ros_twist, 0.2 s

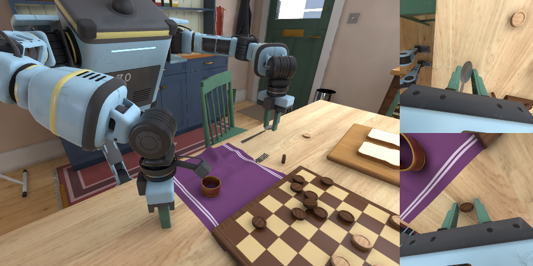R 609 -214 17, 0 1 -100, 80 -60 -1, 36. L 590 275 57, -1 1 -100, 100 -10 -1, 24. Base. Camera 882 -373 388, -63 61 -48, 70 71 -1

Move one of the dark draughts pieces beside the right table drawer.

right_twist: {linear: {x: 0.000, y: 0.000, z: 0.000}, angular: {x: 0.00, y: 0.00, z: 0.00}}
right_gripper: {position: 0.044}
left_twist: {linear: {x: 0.001, y: -0.250, z: 0.001}, angular: {x: 0.00, y: 0.00, z: -0.03}}
left_gripper: {position: 0.018}
cmd_vel: {linear: {x: 0.000, y: 0.000}, angular: {z: 0.00}}
